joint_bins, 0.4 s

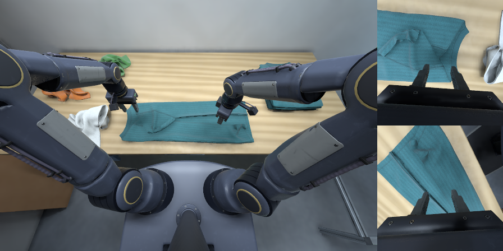R joints -35 19 -22 123 -21 43 -31, 365 -154 931, 7 -1 -100, -86 51 -6, 50. L joints -7 21 -16 111 -19 48 5, 412 277 919, 0 0 -100, 0 100 0, 48. Torso joints 499. Base. Head 0 63. Camera 35 0 1492, 45 0 -89, 0 -100 0

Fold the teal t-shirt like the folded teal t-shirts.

91 153 137 116 144 132 203 116 133 136 129 115 132 131 121 112 128 128 128 128 128 128
